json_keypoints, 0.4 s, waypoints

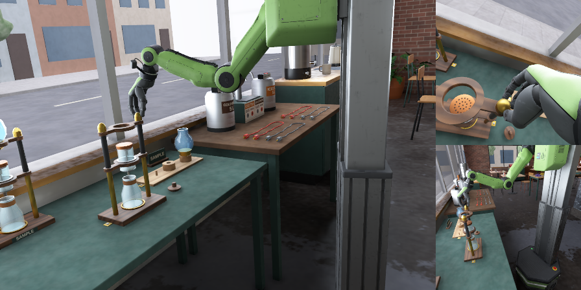R 634 -206 346, -9 25 -96, 84 -50 -21, 11, tips 10 35 122, 24 66 124, 3 58 124, -10 42 56. Base. Camera 3 1015 595, 26 -93 -28, -97 -25 -7
{"arm": {"points": [644.1, -235.8, 461.6, 620.4, -198.0, 349.1, 646.8, -213.6, 342.7], "thumb": [9.8, 35.4, 121.7], "index": [23.8, 66.0, 124.5], "middle": [2.7, 57.7, 123.6], "ring": [-9.8, 42.4, 56.5]}, "base": [0.0, 0.0, 0.000]}

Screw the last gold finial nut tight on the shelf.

{"arm": {"points": [643.6, -235.5, 460.8, 624.7, -199.9, 347.3, 641.8, -210.0, 343.2], "thumb": [18.1, 50.8, 115.9], "index": [22.3, 58.9, 122.3], "middle": [4.7, 50.2, 120.1], "ring": [-10.8, 43.4, 55.5]}, "base": [0.0, 0.0, -0.001]}
